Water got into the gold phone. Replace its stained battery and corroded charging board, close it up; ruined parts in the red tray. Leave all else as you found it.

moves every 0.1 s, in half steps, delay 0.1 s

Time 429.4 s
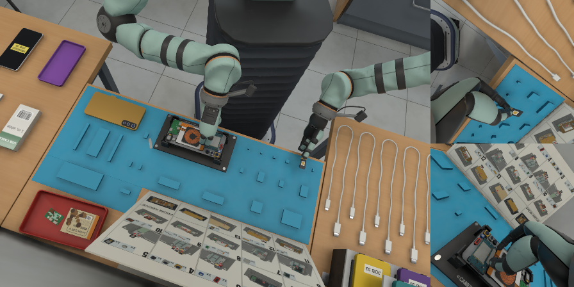C568 R507666318500600500470500405008t513524604i513554605m506536562e448631377 L572670310457506410505401491000t514465604i515456605m505462552e641593346

Rt500504500i500496500
hold
Rt500501500i499500500
Rt501508498i501494498m500500499
Rt500501500i500499500m499500500
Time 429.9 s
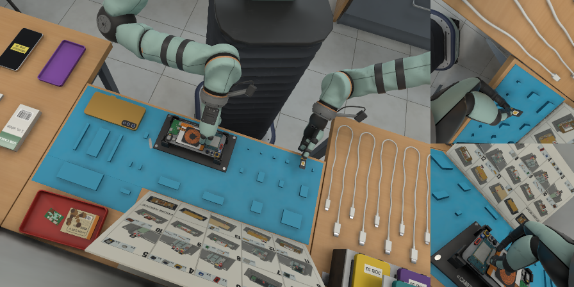C568 R507666318500600500470500405003t513528604i513552605m506536562e448631377 L572670310457506410505401491000t514465604i515456605m505462552e641593346

R500498502t500505499i501495499m500500499
Rt501510497i502491497m500500498
R500498502500500498500t500498501i500501501m500500501
R500498502499498494500t499495501m500500501
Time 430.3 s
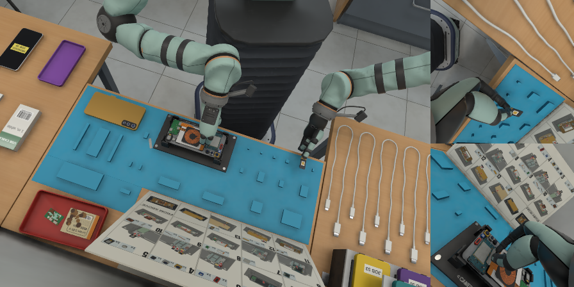C568 R507666318500600500470500405000t514535603i515545603m505536561e448631377 L572670310457506410505401491000t514465604i515456605m505462552e641593346

R498500502495498489500
R497502503495496485500
R495502503496496484500
R497502503497496486500
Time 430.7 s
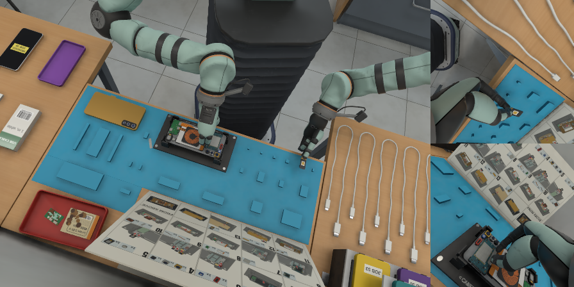C568 R507666318507600498472500404001t513529604i514550605m505536562e444628378 L572670310457506410505401491000t514465604i515456605m505462552e641593346

R498500502498498490500
R498502502499500494500
hold
R500500502500502500500
